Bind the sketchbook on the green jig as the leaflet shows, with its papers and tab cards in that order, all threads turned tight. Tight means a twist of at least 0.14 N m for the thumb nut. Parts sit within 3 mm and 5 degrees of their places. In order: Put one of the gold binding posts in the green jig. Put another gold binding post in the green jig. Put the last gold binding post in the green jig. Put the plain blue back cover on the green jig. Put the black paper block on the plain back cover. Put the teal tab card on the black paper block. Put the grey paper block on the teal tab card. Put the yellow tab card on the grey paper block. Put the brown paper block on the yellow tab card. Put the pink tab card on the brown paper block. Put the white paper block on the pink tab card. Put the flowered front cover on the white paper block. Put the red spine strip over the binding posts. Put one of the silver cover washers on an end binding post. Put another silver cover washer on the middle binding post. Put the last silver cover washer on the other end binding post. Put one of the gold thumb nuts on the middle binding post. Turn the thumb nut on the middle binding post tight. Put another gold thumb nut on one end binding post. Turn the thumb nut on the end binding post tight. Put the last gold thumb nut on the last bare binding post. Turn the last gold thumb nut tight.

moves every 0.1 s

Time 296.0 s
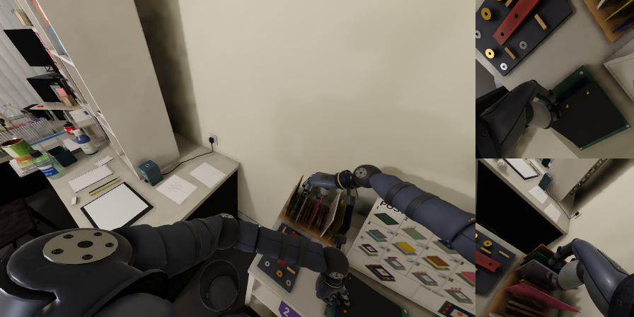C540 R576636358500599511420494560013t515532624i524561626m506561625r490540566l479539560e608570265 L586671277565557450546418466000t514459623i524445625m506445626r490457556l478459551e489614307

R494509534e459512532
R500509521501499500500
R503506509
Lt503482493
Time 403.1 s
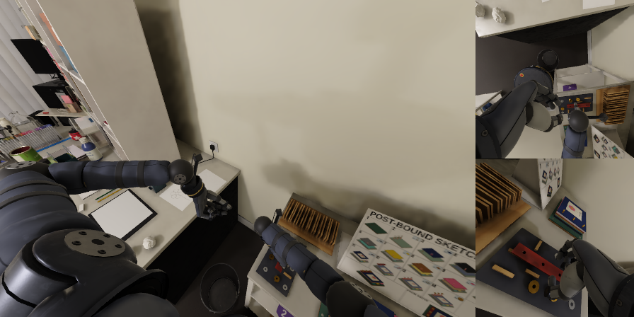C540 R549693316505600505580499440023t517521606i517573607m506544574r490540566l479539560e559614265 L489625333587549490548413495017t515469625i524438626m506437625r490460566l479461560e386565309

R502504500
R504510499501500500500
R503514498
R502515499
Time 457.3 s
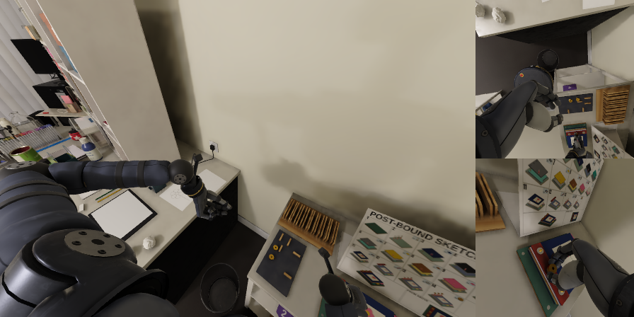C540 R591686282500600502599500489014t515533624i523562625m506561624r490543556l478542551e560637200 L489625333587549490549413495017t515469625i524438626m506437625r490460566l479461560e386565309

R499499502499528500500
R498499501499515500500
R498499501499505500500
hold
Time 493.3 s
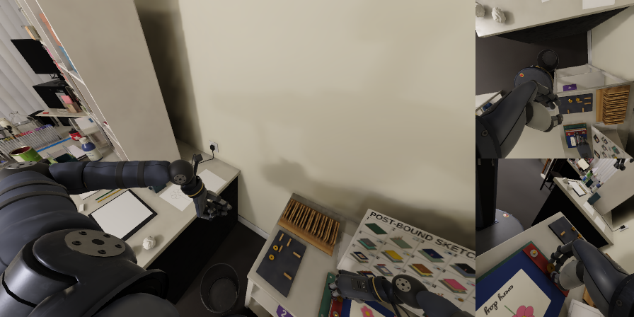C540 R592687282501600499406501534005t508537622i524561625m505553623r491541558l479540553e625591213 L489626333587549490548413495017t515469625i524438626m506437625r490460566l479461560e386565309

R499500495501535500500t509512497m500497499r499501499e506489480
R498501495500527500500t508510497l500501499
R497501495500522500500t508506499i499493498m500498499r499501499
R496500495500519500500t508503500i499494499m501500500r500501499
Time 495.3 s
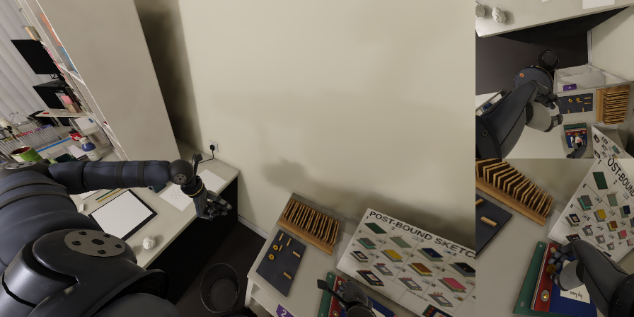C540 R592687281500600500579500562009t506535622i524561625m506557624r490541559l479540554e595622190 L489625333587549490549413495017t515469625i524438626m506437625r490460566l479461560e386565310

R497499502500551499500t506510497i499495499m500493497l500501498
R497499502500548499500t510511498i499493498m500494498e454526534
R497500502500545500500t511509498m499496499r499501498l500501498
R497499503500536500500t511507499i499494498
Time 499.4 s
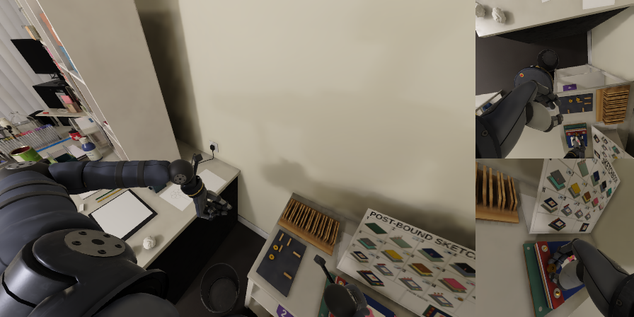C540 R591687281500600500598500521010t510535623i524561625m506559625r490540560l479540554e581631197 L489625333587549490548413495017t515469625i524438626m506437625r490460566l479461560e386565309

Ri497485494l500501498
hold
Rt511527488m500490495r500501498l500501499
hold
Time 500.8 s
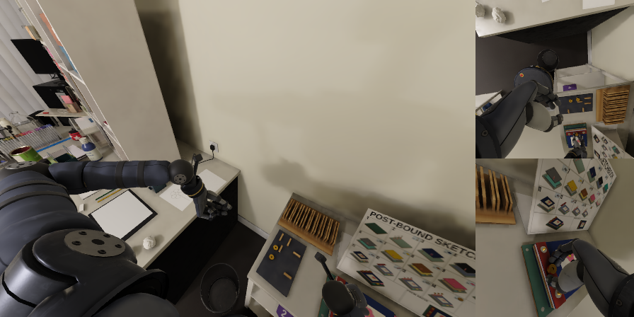C540 R591686281500600500599500515025t514527624i524567626m506567624r490541560l478541554e580632198 L489625333587549490548413495017t515469625i524438626m506437625r490460566l479461560e386565309

Rl500500503
R500496500r500500502l500500502
R500489500r500500502
R496486503500495500500l500500501
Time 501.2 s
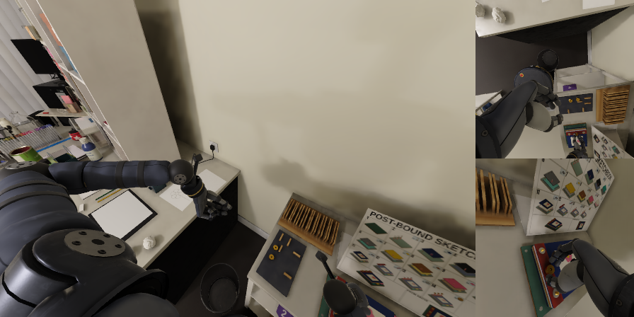C540 R591684282500600500599500515025t515527624i524567626m506567625r490541563l478540557e580632198 L489625333587549490548413495017t515469625i524438626m506437625r490460566l479461560e386565309

R488489507500487500500r500500502l500500501
R482494512500478500500t500497501i500503500m500503500
R478498516500471500500r500500502l501499502e517493499
R476499517500465500500t500498500e521491500
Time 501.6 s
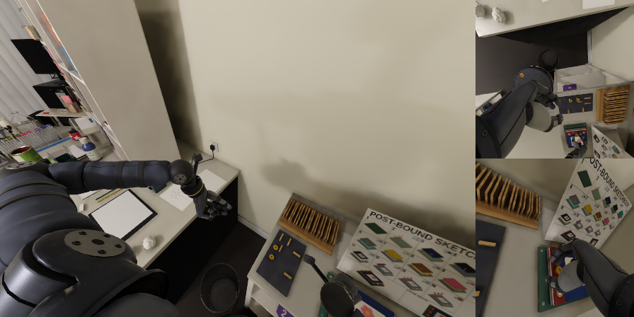C540 R583681287500600499587500550030t515524625i524569626m506569625r490541566l478539559e585630198 L489625333587549490548413495017t515469625i524438626m506437625r490460566l479461560e386565309

R475500517500461500500e524488500
R475500517500459501500e526486503
R476500516500459501500e528484506
R478500515500458501500
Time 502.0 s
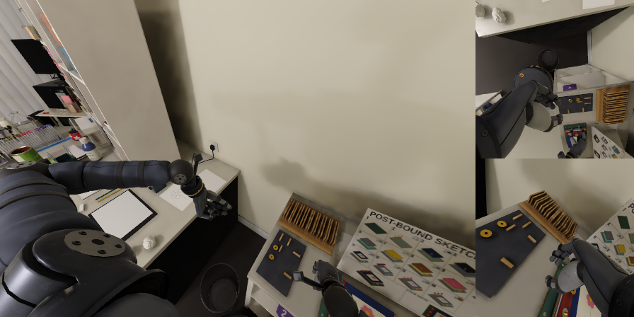C540 R572681295501600499542500591030t515524624i524570626m506570625r490540566l479539560e596624200 L489625333587549490548413495017t515469625i524438626m506437625r490460566l479461560e386565309

R479500515500458501500
R479500514500458501500
R480500514500458501500
R480500515500459501500
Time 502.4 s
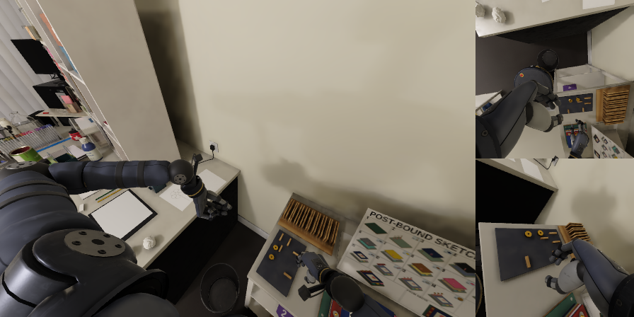C540 R562681301501600499479501598030t515524624i524570626m506570625r490540566l479539560e607616209 L489625333587549490548413495017t515469625i524438626m506437625r490460566l479461560e386565310

R480500515500459501500
R480500514500459501500
R481499515500459501500
R481499515500460501500
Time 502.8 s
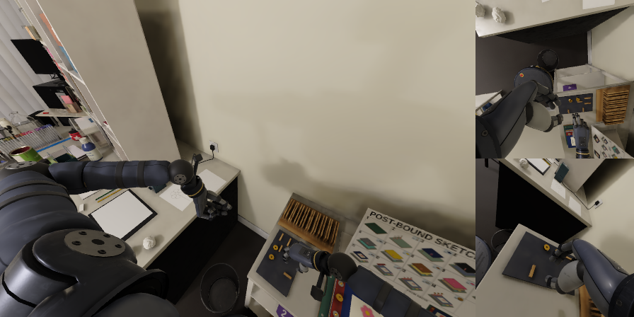C540 R554681307501600499426501568030t515524624i524570626m506570625r490540566l479539560e613605228 L489625333587549490549413495017t515469625i524438626m506437625r490460566l479461560e386565309

R480499516500461501500
R478500516500460501500
R476499516500459501500
R475500517500459501500
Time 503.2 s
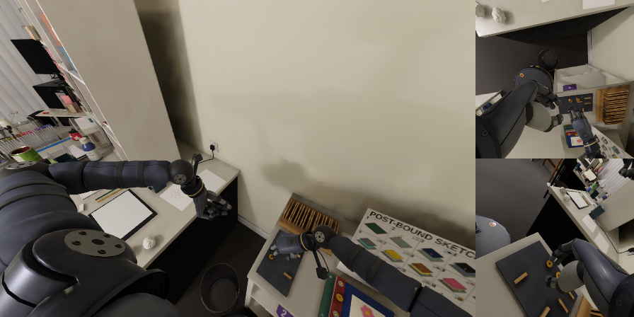C540 R545682313500600499402501521030t515524624i524570626m506570625r490540566l479539560e605603248 L489625333587549490549413495017t515469625i524438626m506437625r490460566l479461560e386565309

R476503517500462500500
R480508513500467500500
R489515507500473500500
R496518503501480500500
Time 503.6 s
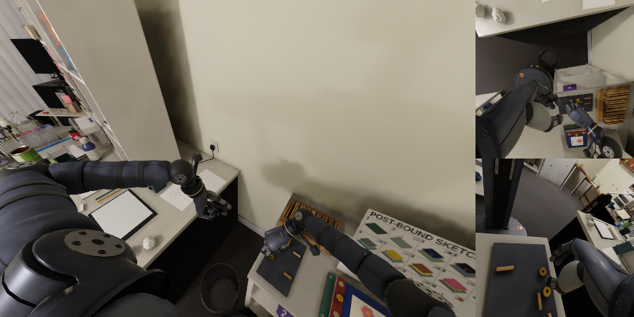C540 R537686318500600499405500467030t515524624i524570626m506570625r490540566l479539560e587604264 L489625333587549490548413495017t515469625i524438626m506437625r490460566l479461560e386565309

R500515500501487500500
R501510500500493499500
R501505500500497499500
hold
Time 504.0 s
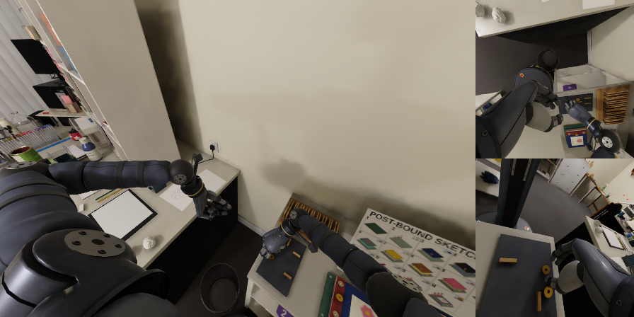C540 R537690319500600500409500458030t515524624i524570626m506570625r490540566l479539560e579605267 L489625333587549490548413495017t515469625i524438626m506437625r490460566l479461560e386565309

hold
hold
R501506497
R502512495500500501500
R501514496
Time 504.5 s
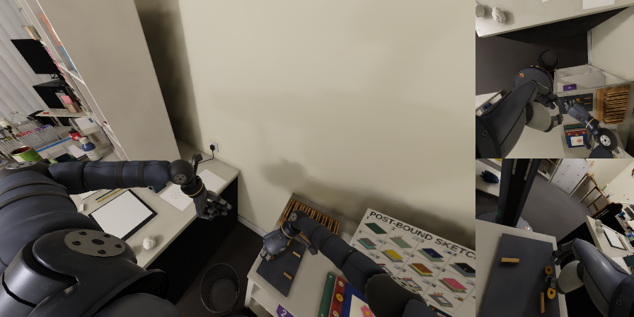C540 R537692318500600500409500458030t515524624i524570626m506570625r490540566l479539560e578606267 L489625333587549490548413495017t515469625i524438626m506437625r490460566l479461560e386565309

R501512499
R500508500
hold
hold
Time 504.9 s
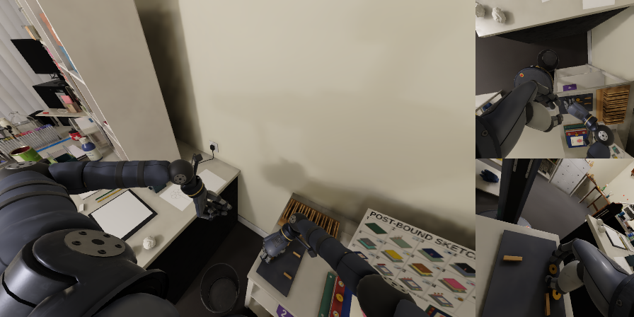C540 R538696317500600500409500458031t515524624i524570626m506570625r490540566l479539560e575607267 L489625333587549490548413495017t515469625i524438626m506437625r490460566l479461560e386565309

Rt500504500i500495500m500496500
Rt500512500i500488500m500488500
Rt500505499i499497499m500498499r500500499l500500499
Rt501510498i499495498m500495498r500500497l500500497
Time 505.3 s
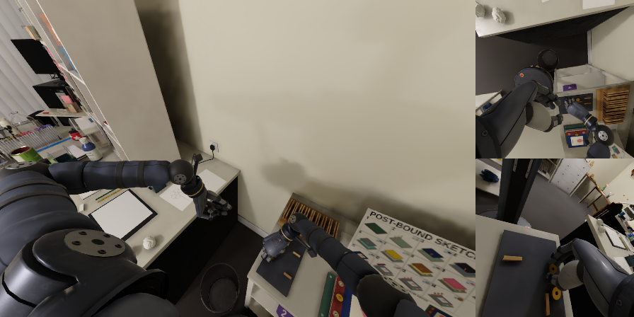C540 R538696317500600500409500458018t515531624i524563625m506564625r490540566l479539559e575607267 L489625333587549490548413495017t515469625i524438626m506437625r490460566l479461560e386565309

Rt501512496i499495498m500495497
Rt501510498i499495499m500494499r500500497l501500497
Rt500506499m500496500r500500497l501501497
Ri499496499m500497499
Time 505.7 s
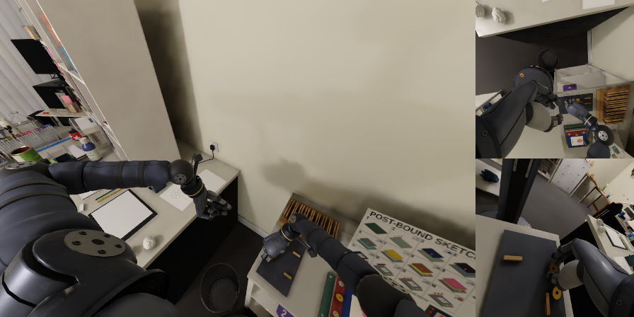C540 R538696317500600500409500458015t515533624i523562625m506563625r491540562l479540555e575607267 L489625333587549490548413495017t515469625i524438626m506437625r490460566l479461560e386565309

Rr499500497l500500498
Rr499500497l500500498
hold
Ri500497499r500501497l500501498
hold
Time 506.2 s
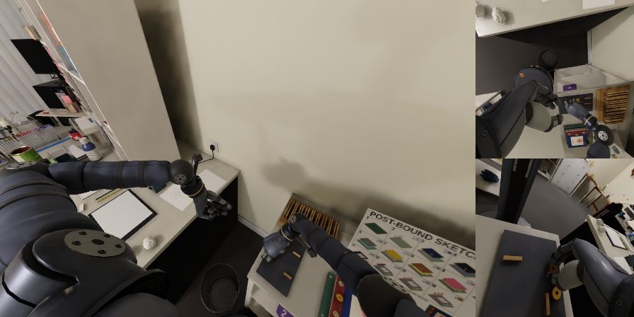C540 R538696317500600500409500458015t515532624i523562625m506563625r490540558l479540553e575607267 L489625333587549490548413495017t515469625i524438626m506437625r490460566l479461560e386565309

hold
Rt500503499i500499500m500498500
Rt500499500i499500500m500499500r500499501l500500501
Rt500498500i500502500m500501500
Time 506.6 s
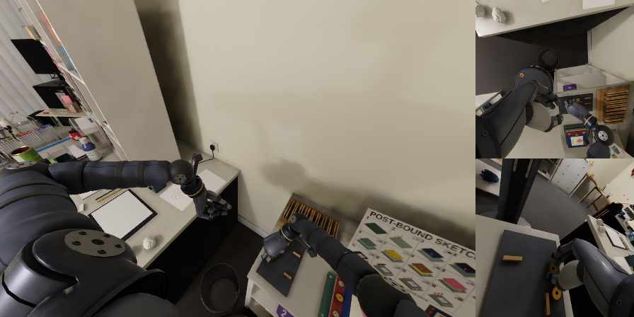C540 R538696317500600500409500458017t515531624i523563625m506563625r490541558l478541552e575607267 L489625333587549490548413495017t515469625i524438626m506437625r490460566l479461560e386565309

Rt500498500i500502500m500502500
hold
hold
Rt500499500r500500502l500500501
R500501499m500501500r500499503l500500503
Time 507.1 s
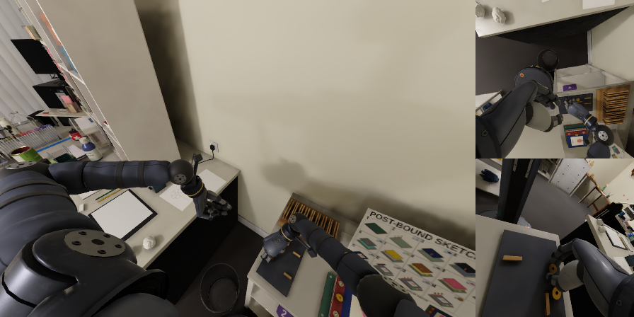C540 R538696317500600500409500458020t515530624i524565625m506565625r490540559l478541553e575607267 L489625333587549490548413495017t515469625i524438626m506437625r490460566l479461560e386565309

Rt500504500i500496500m500495500r500500508l501498507
hold
R500501500i500496500m500495500r500501504
Rt500501500m500499500
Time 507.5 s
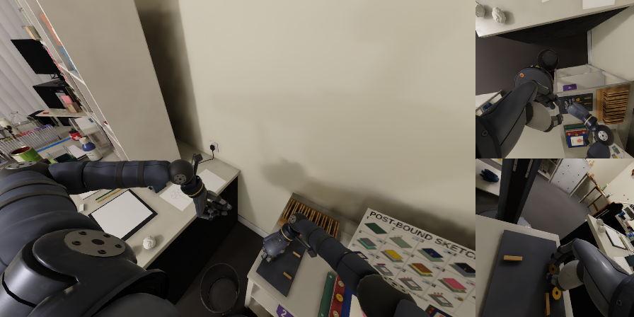C540 R537696318500600500409500458016t515530625i524561625m506561626r490540566l479539560e575607267 L489625333587549490548413495017t515469625i524438626m506437625r490460566l479461560e386565310

Rt500505499m500497499l500500499
Rt501511497i499497499m500495498r500500497l500500498
Rt501514496i499495498m500494497l501500497
Rr500500497
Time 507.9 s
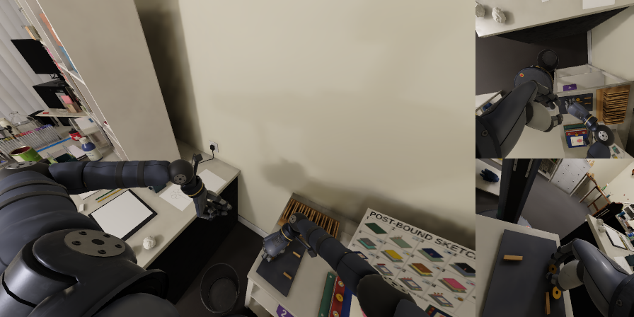C540 R538696318500600500409500458015t515531624i524561625m507561625r490540564l479539558e575607267 L489625333587549490548413495017t515469625i524438626m506437625r490460566l479461560e386565309

Rt501514496i499494498m499494497r500500497l501501497
Rr500500497
Ri499495499r500500497l500500498
Rr500500497l500500498
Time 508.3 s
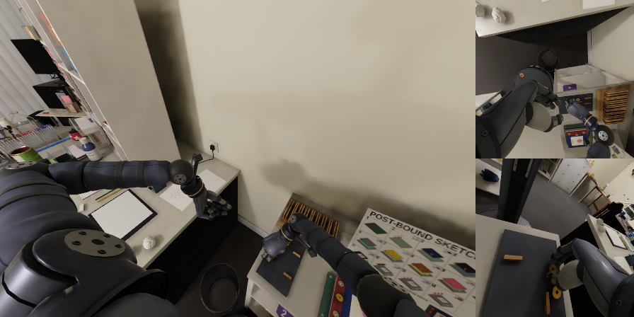C540 R538696318500600500409500458014t516531624i524560625m506560625r490540560l479539555e575607267 L489625333587549490548413495017t515469625i524438626m506437625r490460566l479461560e386565309

hold
R499497499t500513496m500495498r500501497l500501498
R499490499
R501480499500499500500e520491499
